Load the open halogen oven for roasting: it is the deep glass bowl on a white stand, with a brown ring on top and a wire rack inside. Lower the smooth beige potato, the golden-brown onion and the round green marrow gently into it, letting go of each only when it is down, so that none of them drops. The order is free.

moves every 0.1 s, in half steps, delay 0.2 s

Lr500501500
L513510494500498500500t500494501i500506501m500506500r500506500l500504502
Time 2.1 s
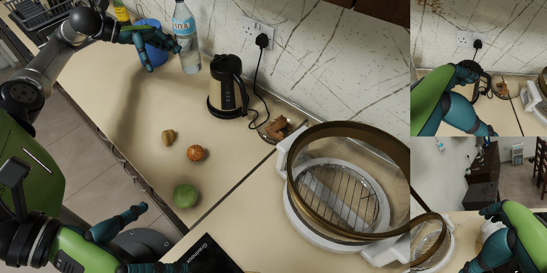C553 R473599276564562545558499419096t515488623i521606624m504606625r487607622l472604602e411593196 L458617409557567452438496421096t515512623i521394624m504394625r487393622l472396602e362627465

L530528481498496501500t500489501i500511501m500512500r500512500l500509504
L549544471498494501500t500488501i500512501m500512500r500512500
L563556462498490501500t500487500i500512500m500512500r500512500
L571562455497490499500t500488500i500511500m500512500r500512500l501505503
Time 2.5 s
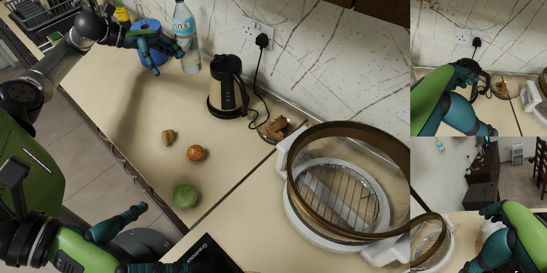C553 R473599276564562545558499419096t515488623i521606624m504606625r487607622l472604602e411593196 L464622406558567453441495420082t515502624i521405626m504404625r487404622l472403606e373635463

L571564455497490499500t500488500i500511500m500512500r500512500l501509503
L571566455497488499500t500495500i500501500m500501500r500506500l501510503
L571564455497488499500t501485499i500506500m500503500r500504500l500509501
L571564455498490501500t500497500i500504500m500504500r500503500
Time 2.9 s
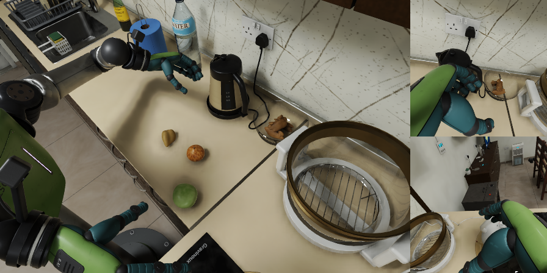C553 R473599276564562545558499419096t515488623i521606624m504606625r487607622l472604602e411593196 L479636396562565456447494415057t515489624i521417626m504417625r488418622l473412609e392649453

L572566457498490501500t500493500i500506500m500505500l500503500e554540448
L570564457497490499500t501483497i500512499m500509499l500501500e548536448
L567564456499490496500t500503500i500500499m500501500e545536445
L567564456499488496500i500497500e541534442
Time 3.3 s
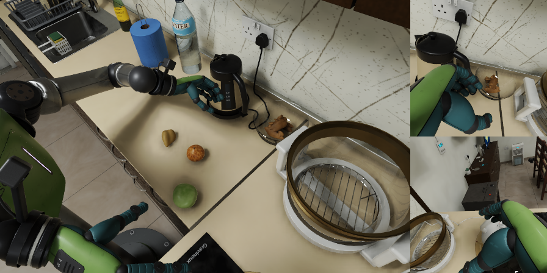C553 R473599276564562545558499419096t515488623i521606624m504606625r487607622l472604602e411593196 L497652385566564461454492411034t516474623i521426625m504423625r488420622l473418609e405658441

L569566455497488497500t499512501e541532440
L569566455497490497500
L567566456499492496500
L564568457499492492500
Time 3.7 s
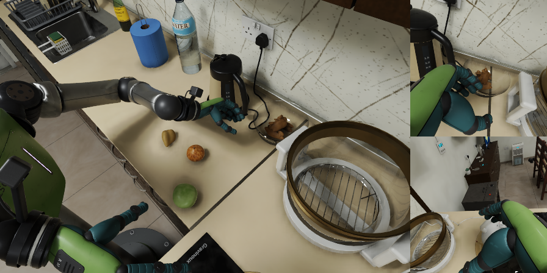C553 R473599276564562545558499419096t515488623i521606624m504606625r487607622l472604602e411593196 L511664376570562465461492408049t515485624i521421625m504421625r488420622l473418609e414665428

L556568460501492489500e521526442
L547558465501494489500e517518452
L543542471499496492500e517512456
L532528481e512506468
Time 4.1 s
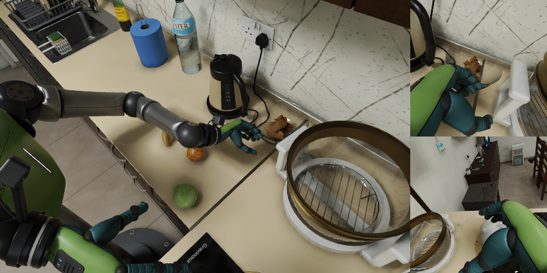C553 R473599276564562545558499419096t515488623i521606624m504606625r487607622l472604602e411593196 L523678367575558468465494406049t515485624i521421626m504421625r488420622l473418609e419671416

L513510494499498498500
hold
hold
L502500499
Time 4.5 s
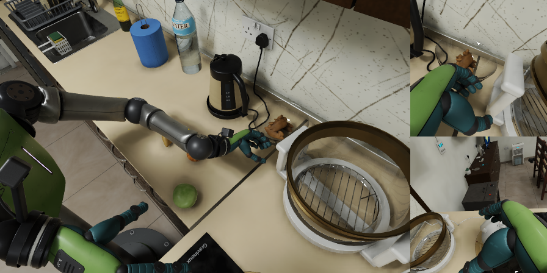C553 R473599276564562545558499419096t515488623i521606624m504606625r487607622l472604602e411593196 L528682365577556469466495406049t515485624i521421626m504421625r488420622l473418609e420672411

L517506494
L534512488
L542514486
L543514483
L541514484
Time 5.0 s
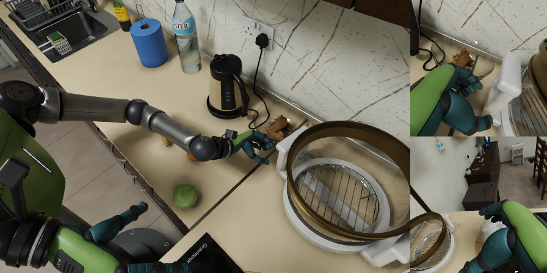C553 R473599276564562545558499419096t515488623i521606624m504606625r487607622l472604602e411593196 L532684363577556469466495406049t515485624i521421626m504421625r488420622l473418609e423671407

L542514486t500497500i500503500m500503500r500503500l500502500e523484469
L534512488t500495500i500502500m500501500l500503500
L527508491t500498500i500502500m500502500r500502500l500502500
L513506495t500496500i500503500m500501500l500501500
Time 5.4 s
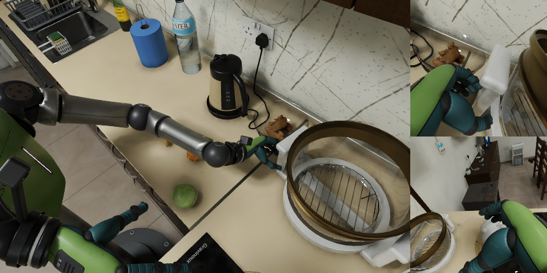C553 R473599276564562545558499419096t515488623i521606624m504606625r487607622l472604602e411593196 L542687360577556469466495406047t515484624i521422626m504422625r488422622l473419609e428668399

Lt500501500i500501500
Lm500501500
hold
Lt500498500i500503500m500503500r500503500l500503500
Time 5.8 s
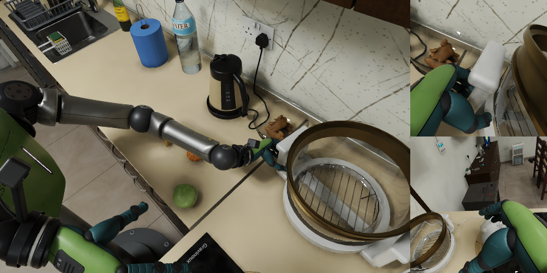C553 R473599276564562545558499419096t515488623i521606624m504606625r487607622l472604602e411593196 L544688359577556469466495406043t515482624i521424626m504423625r488423622l473421609e429668398

Lt500496500i500506500m500505500r500505500l500505500
Lt500496500m500505500r500505500
Lt500496500i500506500m500505500r500505500l500505500
Lt500496500i500506500m500505500r500505500l500505500
Li500506500m500505500r500505500l500505500
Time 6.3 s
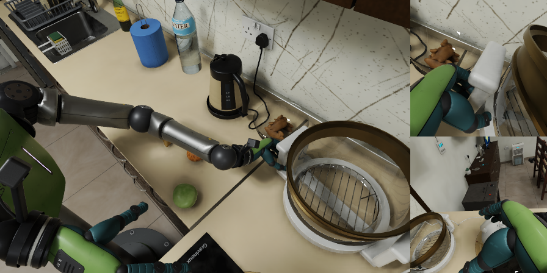C553 R473599276564562545558499419096t515488623i521606624m504606625r487607622l472604602e411593196 L544688359577556469466495406034t515479624i521430626m504429625r488428622l472426609e429668398

Lt500496500i500506500m500505500r500505500l500505500
Lt500496500i500506500m500505500r500501500l500505500
Lt500496500i500506500m500505500l500505500
Lt500496500i500506500m500505500l500505500
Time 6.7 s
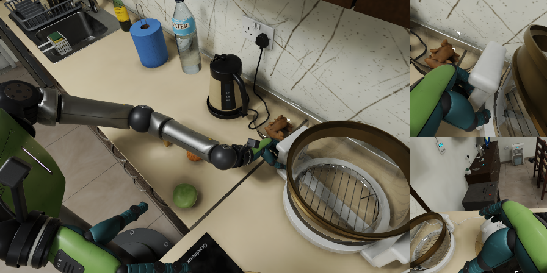C553 R473599276564562545558499419096t515488623i521606624m504606625r487607622l472604602e411593196 L544688359577556469466495406022t515474624i521438626m504435625r488432622l472432609e429668398

Lt500496500i500506500m500505500l500505500
Lt500496500i500506500m500505500l500505500
Lt499500500i500507500m500505500l500505500
Lt500494498i500504498m500502499r500502499l500508500
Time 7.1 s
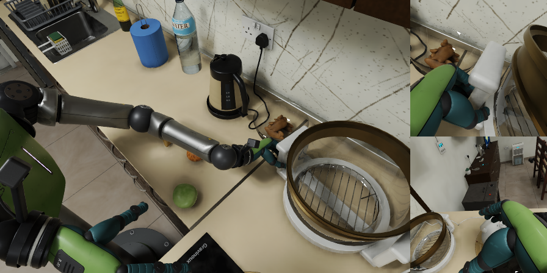C553 R473599276564562545558499419096t515488623i521606624m504606625r487607622l472604602e411593196 L544688359577556469466495406013t515471624i521444626m504440626r488432622l472438609e429668398

Lt501481494i499511495m500504498r500503499
Lt503468487i498516492m500506496r500504499
Lt503468486i499514493m500509495r500505499
L495500497t503471488
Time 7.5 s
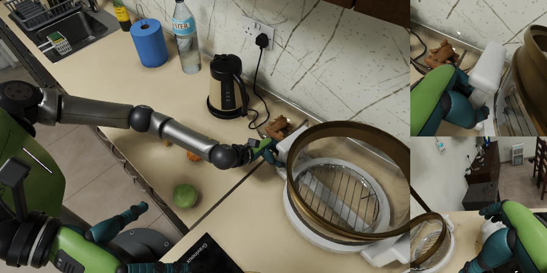C553 R473599276564562545558499419096t515488623i521606624m504606625r487607622l472604602e411593196 L544688358577556469466495406006t516466623i520449624m504442625r487432621l472446609e429668397

L490500497500498500500t503474489i500513494m501510495r501506498l501502499
L488498496
L488498496498498501500i496511495
L488498496498496501500
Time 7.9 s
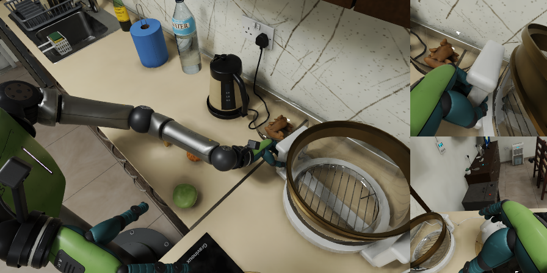C553 R473599276564562545558499419096t515488623i521606624m504606625r487607622l472604602e411593196 L544688358577556470467495406003t516464622i524451623m504442625r488433621l472447609e429668397

L487498494
L487500494
L487500494497496499500i500513494l504502499
L487502494
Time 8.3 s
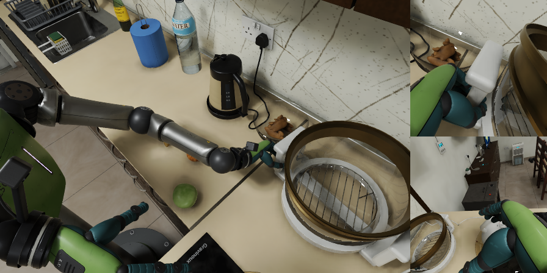C553 R473599276564562545558499419096t515488623i521606624m504606625r487607622l472604602e411593196 L542687357577556471468495405003t514464622i519449624m504442625r488433621l470446609e428669397

L487502494
L487502494498496501500
L487502494
Lt507476490r500505499l506502499
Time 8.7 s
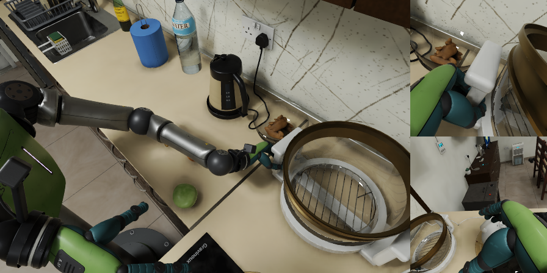C553 R473599276564562545558499419096t515488623i521606624m504606625r487607622l472604602e411593196 L541687356578556472469496405003t513464622i517449624m504443625r488434621l469446609e428669396

L493502498
hold
hold
L490502495496496499500
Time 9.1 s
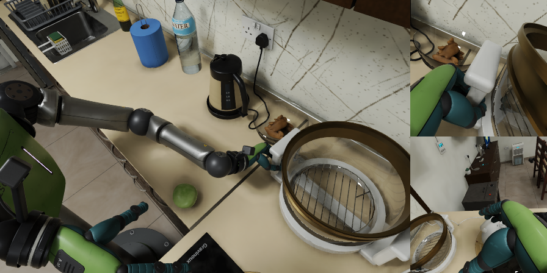C553 R473599276564562545558499419096t515488623i521606624m504606625r487607622l472604602e411593196 L539687355578557474470496405002t514464622i517449624m504443625r488434621l470446609e428670396

L483502487496494499500
L471502478497492499500
L463502470497490499500
L458502470496490499500e494512487
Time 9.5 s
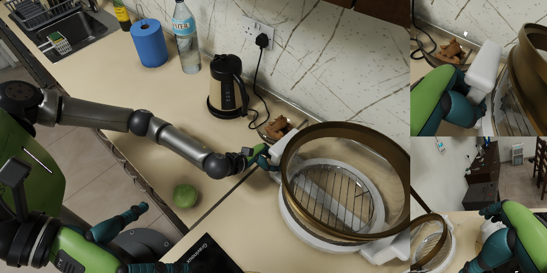C553 R473599276564562545558499419096t515488623i521606624m504606625r487607622l472604602e411593196 L537687353579556476474496404003t514464622i517449624m504443625r488434621l470446609e427671394

L456502469496490499500e492512490
L452502472496490499500r500505498l506501499
L451502472496490499500
L450502477496492499500
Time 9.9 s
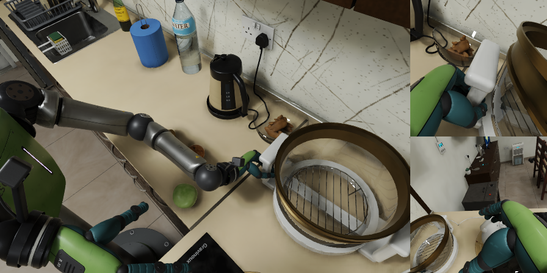C553 R473599276564562545558499419096t515488623i521606624m504606625r487607622l472604602e411593196 L529687348581556482481496402003t515464622i517449624m504443625r488435621l471446609e426674391

L451502479496494499500t504475490l505500499
L449502481496494499500
L450502483496496499500e486516503
L453502486497498499500r500503499l504499500e487512506
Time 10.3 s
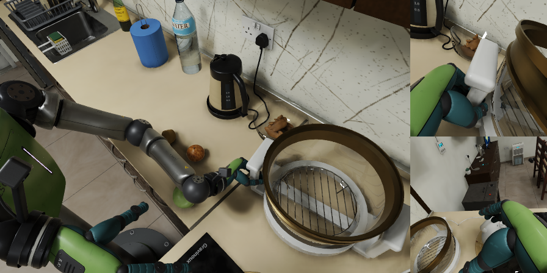C553 R473599276564562545558499419096t515488623i521606624m504606625r487607622l472604602e411593196 L519687344582556487487496401003t516465622i517449624m504443625r488435621l471446608e423677388

L461502490497498499500
L466502493
L473502494
L482502498
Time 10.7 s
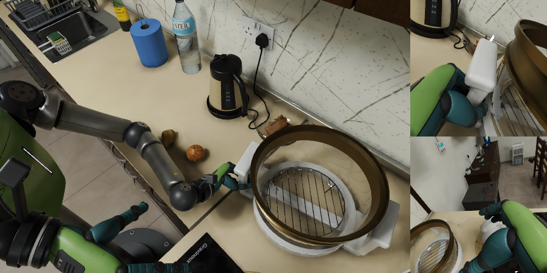C553 R473599276564562545558499419096t515488623i521606624m504606625r487607622l472604602e411593196 L511687342582556490490497401004t516465623i517449624m504443624r488435620l472445608e422679389

hold
Lt502475489
hold
L500500500500500500500
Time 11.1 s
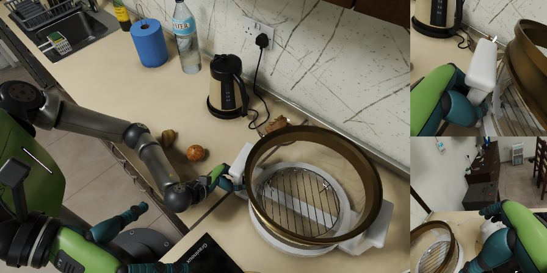C553 R473599276564562545558499419096t515488623i521606624m504606625r487607622l472604602e411593196 L509687341582556490491496401003t516465623i517449624m504443624r488435620l472444608e421680389

hold
hold
Lt502477491i502514494
Lt502480492m500508496r500503499l502500500
